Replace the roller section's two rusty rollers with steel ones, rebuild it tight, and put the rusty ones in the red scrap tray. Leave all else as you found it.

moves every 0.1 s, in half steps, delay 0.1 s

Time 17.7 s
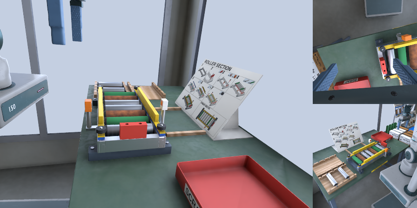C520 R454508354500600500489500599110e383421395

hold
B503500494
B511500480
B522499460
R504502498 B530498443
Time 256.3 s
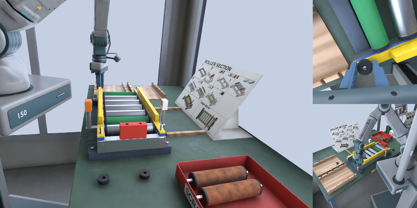C520 R434571483501600500483500402029e446449424

R495502503501626502500
R495502503501628502500e462478527
R495502503499628503500
R495502504499626503500
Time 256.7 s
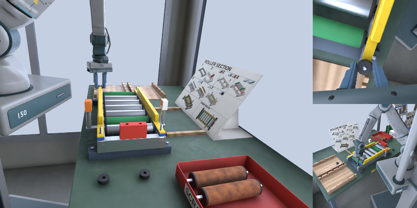C520 R434571483501600500414501449029e438443429

R497502504499626503500
R497502504501626502500
R497502504501628502500
R497502504501628502500
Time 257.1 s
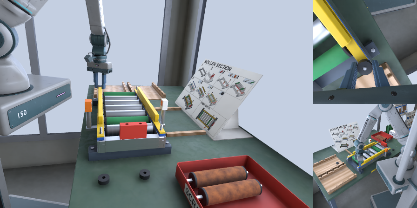C520 R434571483501600500405501533029e429440435

R497502504501626502500
R497502504501626502500
R499502503501626502500
R499502503501628502500
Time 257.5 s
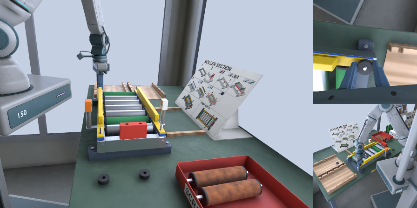C520 R434571483500600500464501593029e421437440

R499502503501628502500e470498521
R499502503500628500500
R500502500500626500500
R500502500500626500500
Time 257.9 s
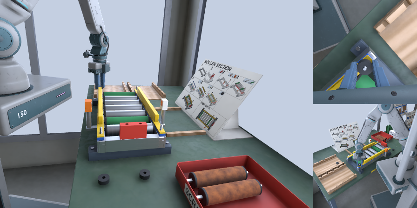C520 R433571484500600500538500592029e414436445

R500502500500626500500
R500502500500628500500
R500502500500626500500e471504523
R500502500500612500500
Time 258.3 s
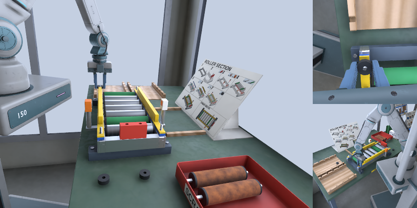C520 R433571484500600500598500521029e407436449

R500502500500594500514
R500502500500558500510
hold
R502500499
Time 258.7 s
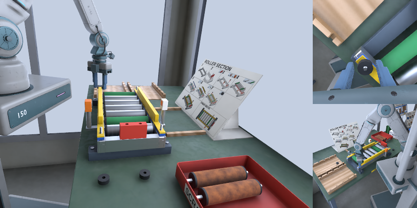C520 R433571484500600500591500459039e402437453

hold
R500500500
hold
hold
R500500500500454500500
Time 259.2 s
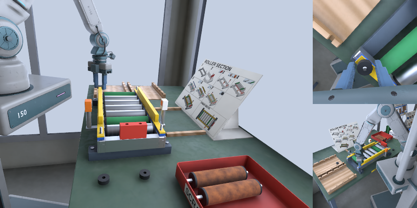C520 R433571484500600500590500457039e402437453

R500500500500406500500
R500500500500378500500
R500500500500376500500
R498500501500376500500
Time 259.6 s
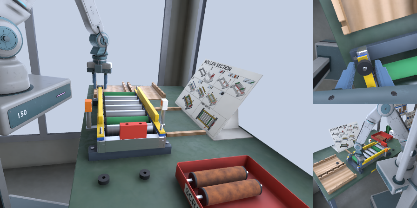C520 R433571484500600500598500519039e406437450

R500498500500376500500
R500498500500378500500
R499500498500378500500
R497500499501378502500
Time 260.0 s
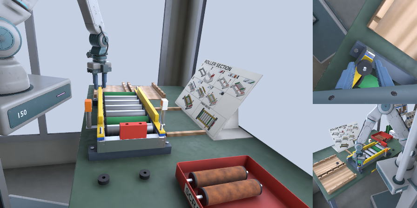C520 R433571484501600500558500581039e413436446

R500500500501376502500
R500500500500376500500
R500500500500376500500
R498500501500378500500
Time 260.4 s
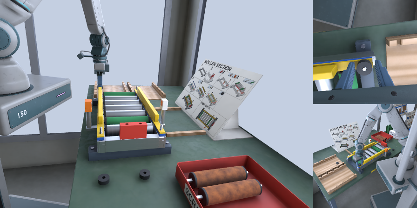C520 R433571484500600500465500594039e420437441

R500500500502378499500
R500500500502378499500
R499500498500376500500
R500500500500376500500
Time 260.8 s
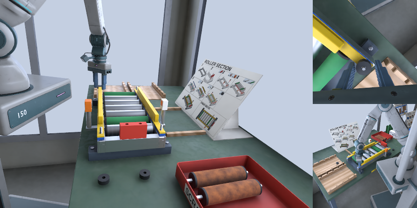C520 R433571484500600500406500535039e427439436

R500500500502378499500
R500500500502378499500
R497500499502376499500
R500500500502376499500e548528471
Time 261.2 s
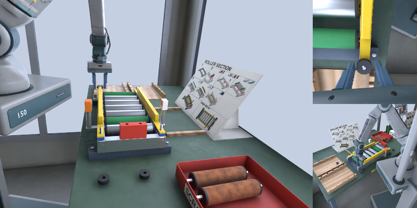C520 R433571484500600500413500451039e436443431

R500500500502378499500
R500500500501378497500
R500500500501376497500
R499498498502376499500
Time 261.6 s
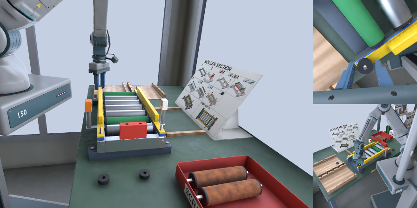C520 R433571484500600500481500402039e445448425

R499500498500376500500
R499500498500378500500
R498500501502378499500e537540476
R500500500502376499500
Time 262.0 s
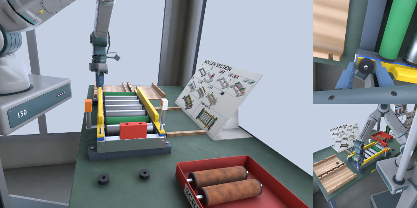C520 R433571484500600500562500422039e452455421

R502500499502378499500
R500500500502390499500
R500500500502410499461
R500500500502444499500
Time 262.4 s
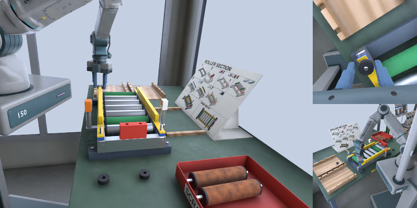C520 R434571484500600500600500490034e458462416

R496500500500476500500
hold
hold
R496500500500548500500e494492505
